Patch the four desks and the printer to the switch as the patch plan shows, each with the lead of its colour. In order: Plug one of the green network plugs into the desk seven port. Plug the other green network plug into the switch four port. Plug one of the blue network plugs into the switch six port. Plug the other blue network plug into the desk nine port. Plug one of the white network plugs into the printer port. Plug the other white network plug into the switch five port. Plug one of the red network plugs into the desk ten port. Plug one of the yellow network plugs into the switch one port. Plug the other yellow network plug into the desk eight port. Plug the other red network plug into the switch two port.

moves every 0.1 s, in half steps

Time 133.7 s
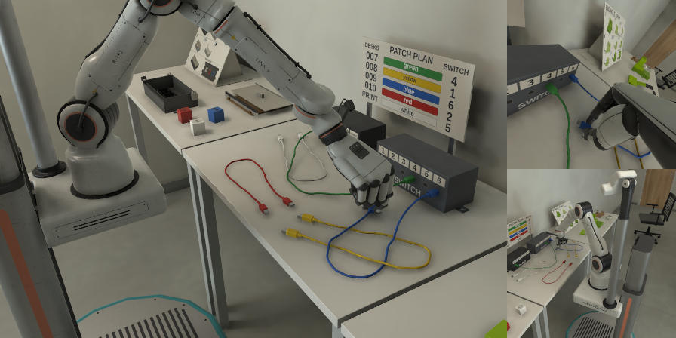C528 R562662493510599510569500427001t521551677i523582678m509563589r486560580l469559572e452530510

R468448498r500502499
R462434520500504500500i501489496
R464434552500508500500t502513496i502486495
R468444576500510500500t502515495i503484494
R470460592500512502500t502518494i503482494
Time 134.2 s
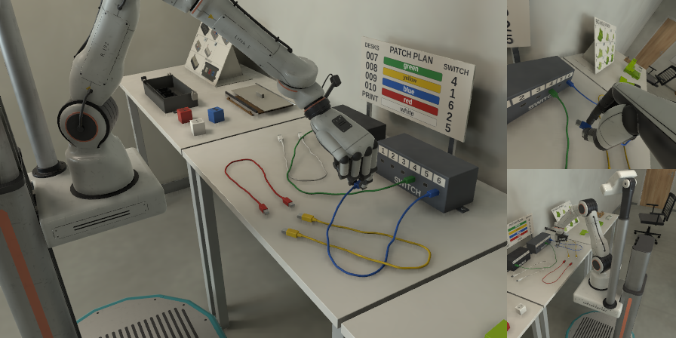C528 R554646501512599509565499424001t522551677i523581678m509564589r486561579l469560572e438521514

R470472600500514504500t502520493i503481493
R472482606500514504500t502522493i503479492
R474488606500514502500
R474494604502514502500t503521493
R474498606502512502500
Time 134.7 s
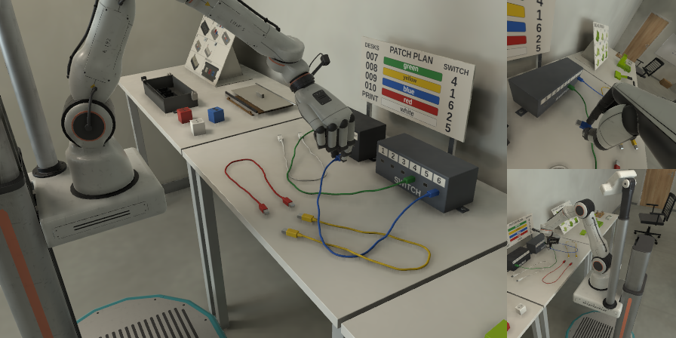C528 R547641528513599507554498416000t521551677i523581678m509564589r486561579l469560572e435520524

R478502606502512502500
R480508606500512502500
R480512608500512500500
R482514606502512498500
R488518606502512498500
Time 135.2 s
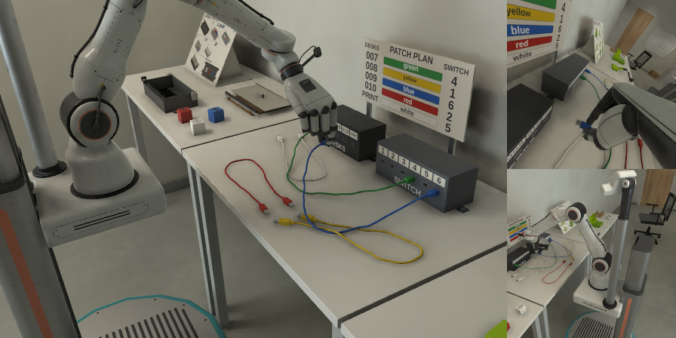C528 R542643557515599504543497410000t521551677i523581678m509564589r486561579l469560572e438525537

R492524604502512500500
R500532592502512500500
R508536578502508500500
R514532556502504500500
R516524534
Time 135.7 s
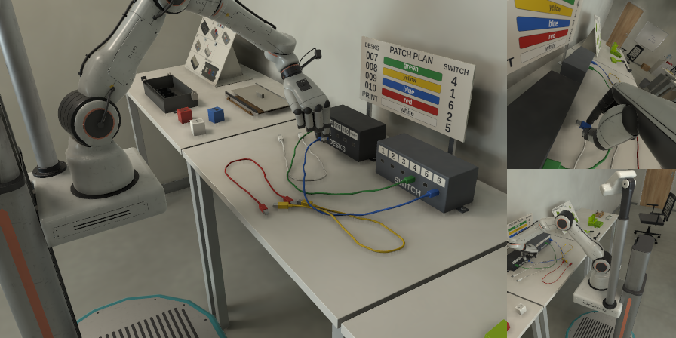C528 R543652579516599502534497406000t521551677i523581678m509564589r486561579l469560572e446537552

R512514514502500500500
R504504504t503519494i504480493
Rt502517494i503482493
Rt502511497i502488496m500500499
Rt502509498i501490497
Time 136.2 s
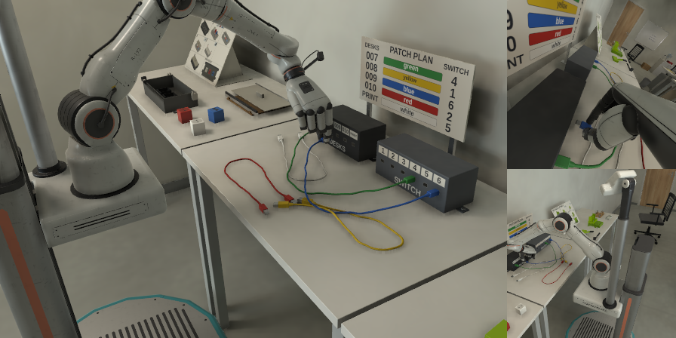C528 R545654582516599503534497406001t521551677i523581678m509564589r486561579l469560572e448540553

hold
hold
R502498500
R504496500
R506496500
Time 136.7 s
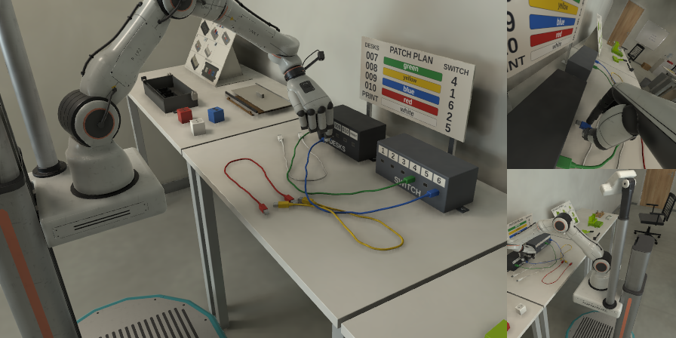C528 R546653582516599503534497406002t521550677i523582678m509564588r486561579l469560572e448540553

R506496500
R506498500502498500500
R506496502
R506496502
R506498502
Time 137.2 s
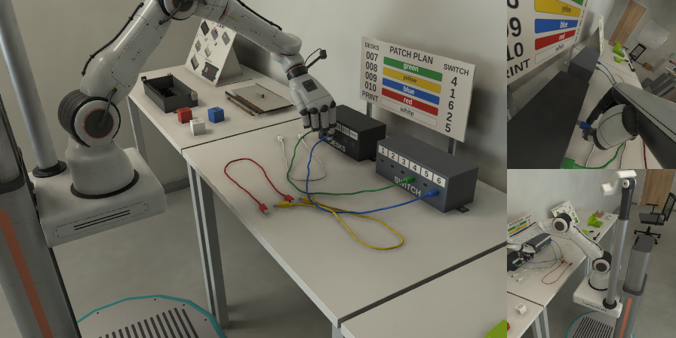C528 R548653583516599504535498406002t521550677i523582678m509564588r486561579l469560572e449541553

R506498500
R506498500
R506498502
R506498502
R506498502
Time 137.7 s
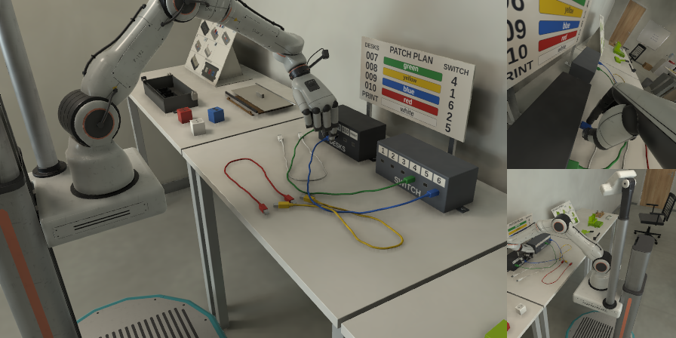C528 R549653583516599504535498406001t521551677i523582678m509564588r486561579l469560572e450542554

R506498502t503512496i502487496m500500501
R506498502t503514496i502485495
R498498498t504516495i503483494
Rt504517494i503481493
hold
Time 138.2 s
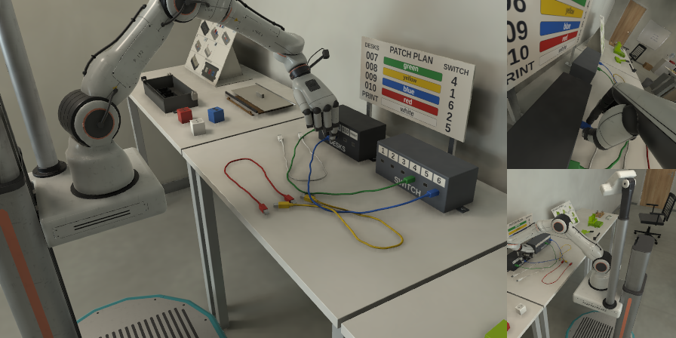C528 R550653584516599504535498406001t522551677i523581678m509564589r486561579l469560572e450542554

R498498498t502517495
hold
hold
Rt502515496i502485495
Rt502510497i502490497
hold
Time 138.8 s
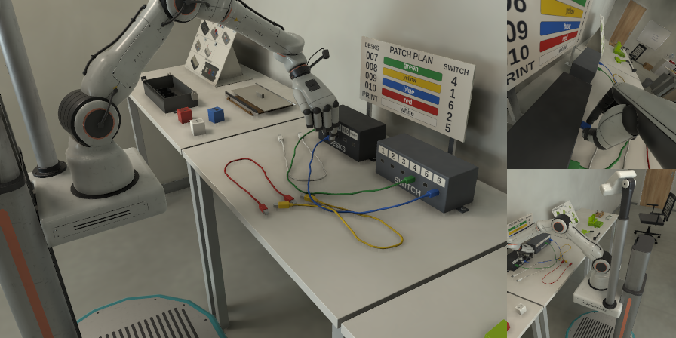C528 R550653584516599504535498406001t522551677i523582678m509564589r486561579l469560572e450542554

hold
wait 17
Rt502513496i502486495
R500498500i502485495
R502498502500506500500t502514496
R506498504500510500500
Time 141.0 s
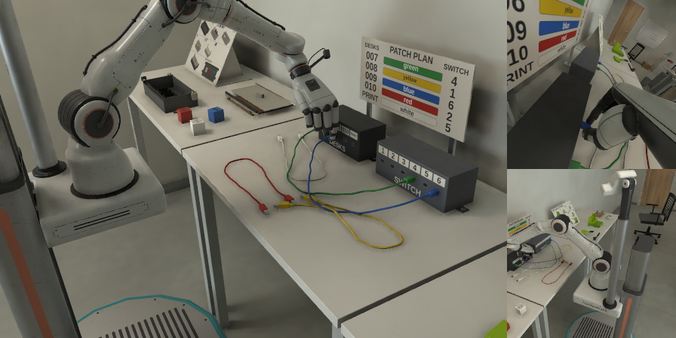C528 R550653584516599503533498405001t522551677i523582678m509564589r486561579l469560572e451543555

R508498504500514500500t502517495i502482494
R510498506500514498500t504519494i503479492
R512500506500514498500t505522493i504476491
R512500508500512500500t507524491i505473489
R516498508502508500500t508527490i506470487
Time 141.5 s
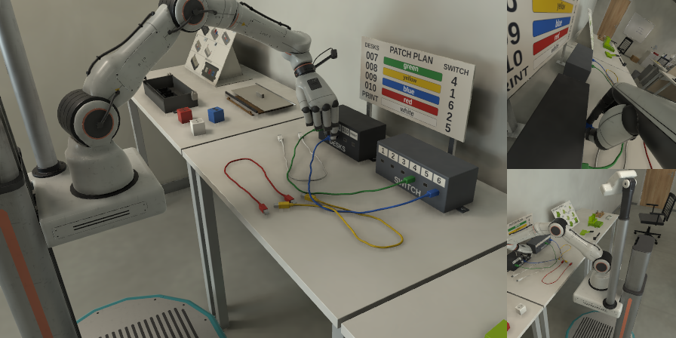C528 R551653585516599501520497402000t518553676i522582679m509564589r486561579l469560572e454549557

R516498508t509527489i506469486
Rt507528489i506470487
hold
hold
hold
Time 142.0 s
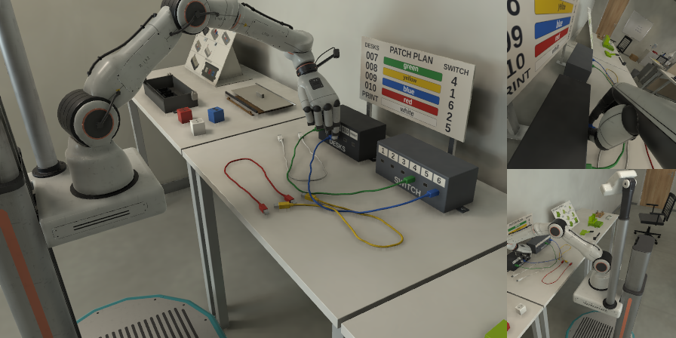C528 R552653585516599501520498402000t517554675i522583678m509564589r486561579l469560572e455551558

R502498500
R498498498500500500500
R496498498
R496498498
R496498498
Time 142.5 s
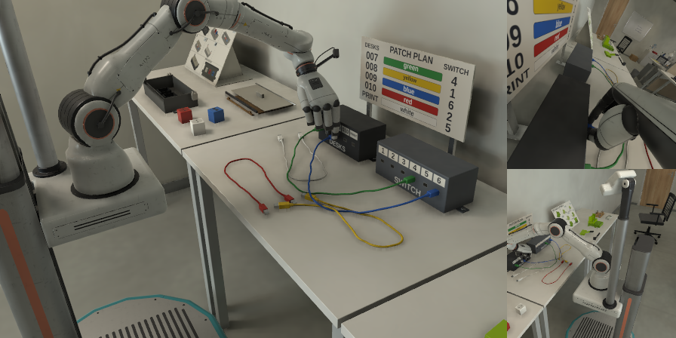C528 R552653585516599501520498402000t518553676i523582678m509564589r486561579l469560572e455550558

hold
hold
R496498498
hold
R496498496
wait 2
R498498498t504521492i503477491
